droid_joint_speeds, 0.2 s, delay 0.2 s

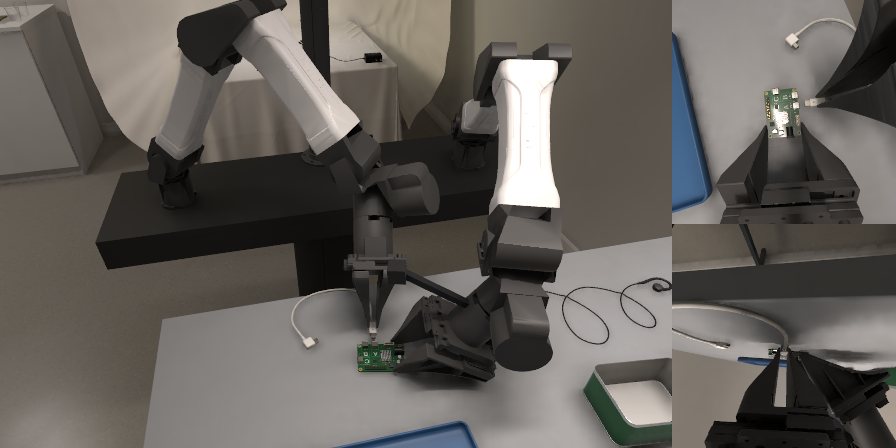R joints 53 34 106 16 132 55, 398 -1 817, 72 -16 -67, 21 98 -1, 10. L joints 20 53 76 49 60 98, 461 21 815, -14 -48 -87, -97 23 3, 44. Camera 818 -128 1331, -78 14 -60, 20 98 -2

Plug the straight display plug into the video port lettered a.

[-0.01, 0.00, -0.01, 0.00, -0.07, -0.03, 1.00, 0.00, 0.00, 0.00, 0.00, 0.00, 0.00, 0.55]
